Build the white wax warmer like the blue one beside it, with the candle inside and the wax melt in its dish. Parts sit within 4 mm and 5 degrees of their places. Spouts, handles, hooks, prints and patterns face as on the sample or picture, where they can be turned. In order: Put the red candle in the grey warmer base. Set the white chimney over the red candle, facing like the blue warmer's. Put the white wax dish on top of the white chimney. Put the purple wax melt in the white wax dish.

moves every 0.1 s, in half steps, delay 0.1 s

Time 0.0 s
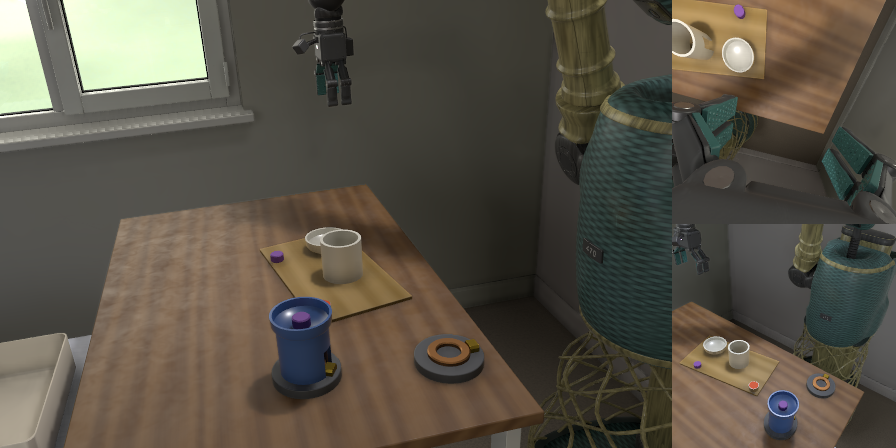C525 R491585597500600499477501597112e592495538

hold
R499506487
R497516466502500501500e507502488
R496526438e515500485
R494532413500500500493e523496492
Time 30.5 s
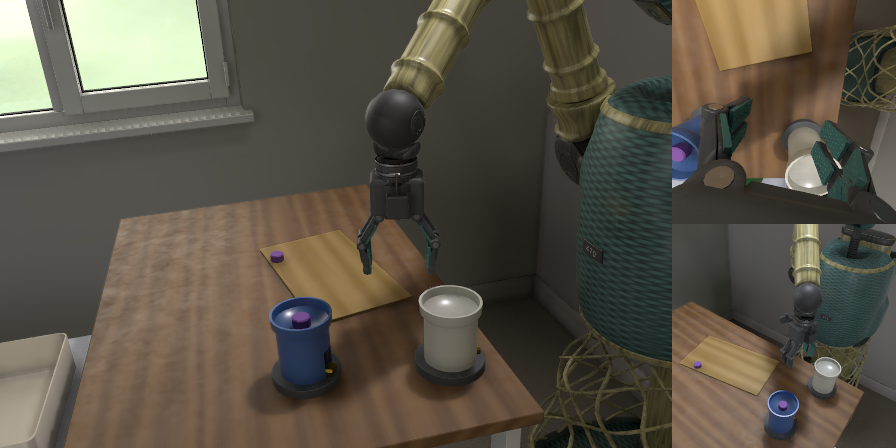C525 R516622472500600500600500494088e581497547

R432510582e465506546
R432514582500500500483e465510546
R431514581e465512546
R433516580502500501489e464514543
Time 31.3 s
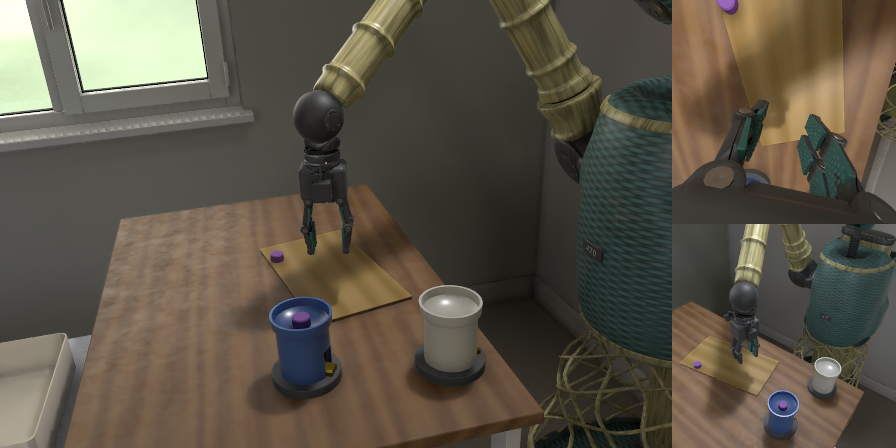C525 R486629508501600500600499494051e565502568

R434524578e463524541
R434524578501500503497e463524541
R434526578e462528538
R437530577e462530538
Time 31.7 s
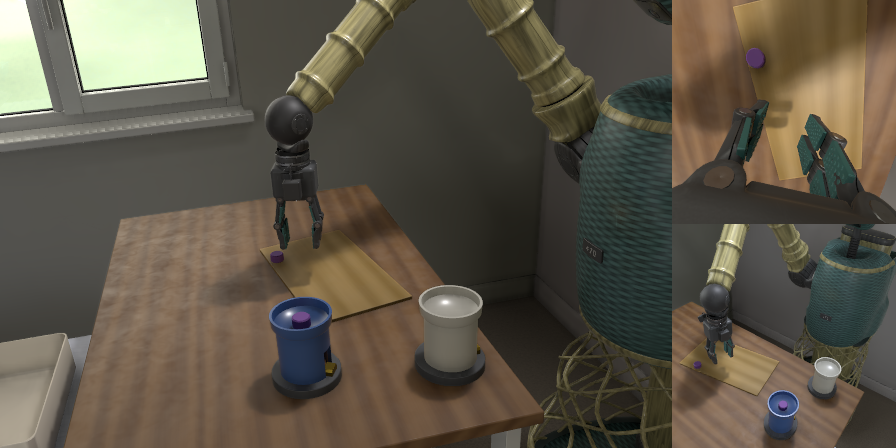C525 R471634525500600500600500494047e556508578

R442530569500500500500
R452528558
R465522542
R479514524
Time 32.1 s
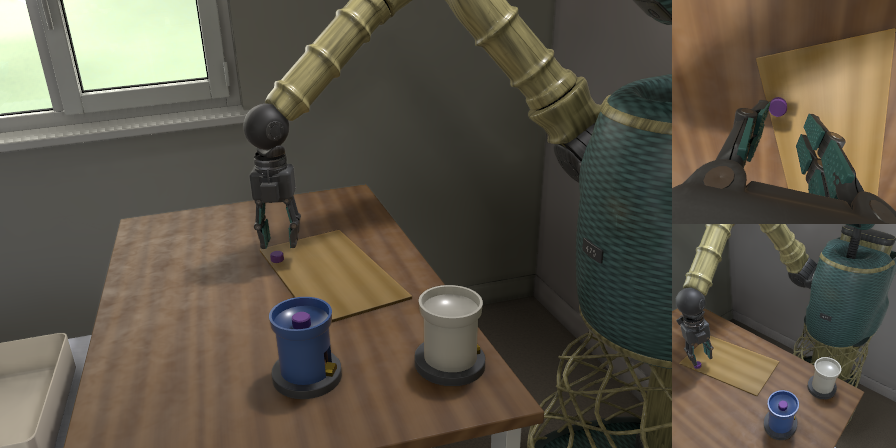C525 R459641540501600499600499494048e547515587

R492506509
hold
hold
hold
hold
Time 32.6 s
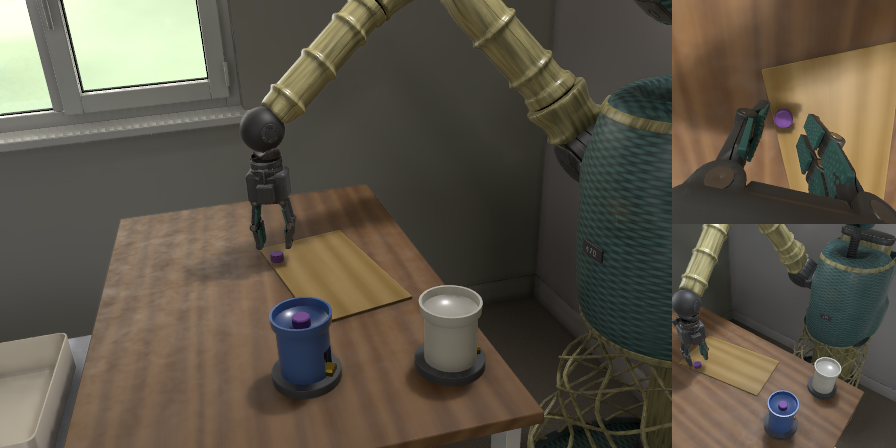C525 R458642542500600500600500494048e546516587

hold
R503498499
hold
R501500498
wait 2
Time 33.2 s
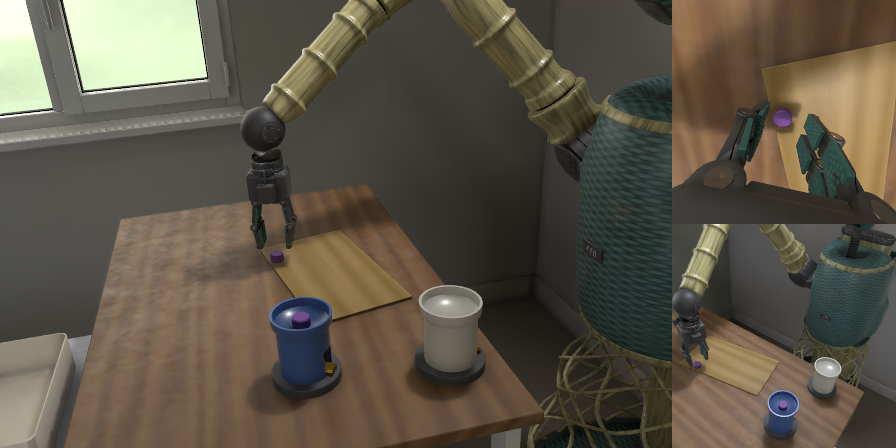C525 R458642541500600500600500494048e546516587

R499508497
R499518497
R499528497e486512498
R498530499e486514498
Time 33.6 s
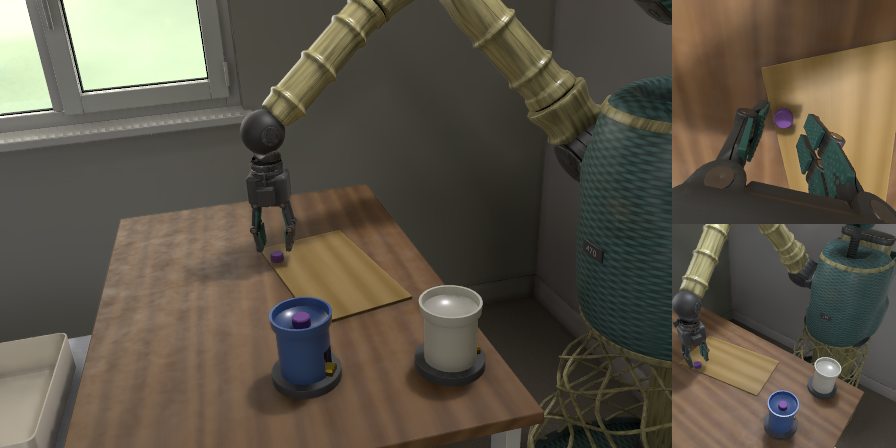C525 R458644541500600500600500494048e545517586

R500522500e488510497
R501514498e493506497
R501506498e496502498
Re500502500
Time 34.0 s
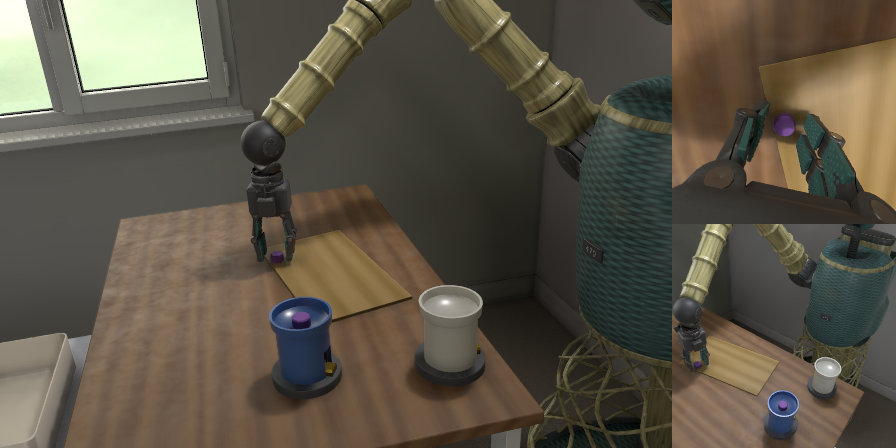C525 R458649541500600500600500494048e543519586

hold
R500498500500500500477
hold
hold
